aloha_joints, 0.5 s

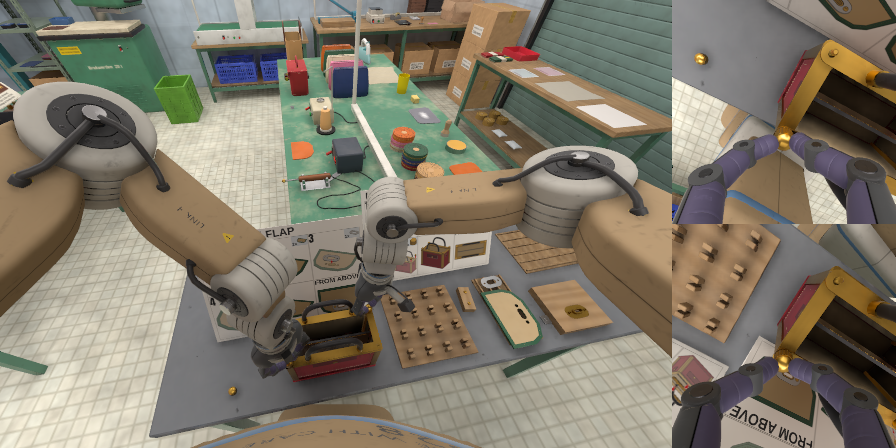R joints 83 2 -107 86 -72 -6 44, 349 -76 166, 0 0 -100, -65 76 0, 7, tips 0 -13 145, 0 11 146. L joints 97 -5 -128 118 -52 -11 -23, 235 98 164, 0 0 -100, 65 -76 0, 8, tips 0 13 145, 0 -12 145. Torso joints 664. Base. Head 0 48. Camera 95 0 732, 67 0 -74, 0 -100 0
[1.695, -0.087, -2.241, 2.061, -0.905, -0.191, -0.400, 0.06, 0.000, 0.013, 0.145, 0.000, -0.012, 0.145, 1.454, 0.037, -1.864, 1.502, -1.261, -0.103, 0.766, 0.06, 0.000, -0.013, 0.145, 0.000, 0.011, 0.146, 0.664, 0.000, 0.000, 0.000, -0.001, 0.837]

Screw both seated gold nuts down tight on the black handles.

[1.673, -0.068, -2.215, 2.060, -0.939, -0.198, -0.106, 0.14, 0.000, 0.017, 0.146, 0.000, -0.016, 0.145, 1.480, 0.029, -1.911, 1.511, -1.219, -0.075, 0.482, 0.14, 0.000, -0.018, 0.145, 0.000, 0.017, 0.146, 0.664, 0.000, 0.000, 0.000, 0.000, 0.837]
